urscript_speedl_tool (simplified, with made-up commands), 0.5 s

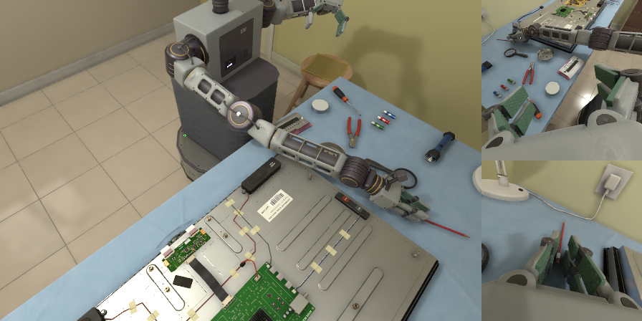R 541 788 400, 85 32 -42, -44 -1 -90, 18. L 309 553 1021, -20 61 -77, -98 -20 9, 110. Camera 818, 0 80 60, 100 0 0

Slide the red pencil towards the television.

right: speedl(in_tool([0.000, 0.014, -0.001, -0.09, 0.01, 0.02]), a=5)
right: rq_move(214)
left: speedl(in_tool([0.000, 0.000, 0.000, 0.00, 0.00, 0.00]), a=5)
left: rq_move(5)
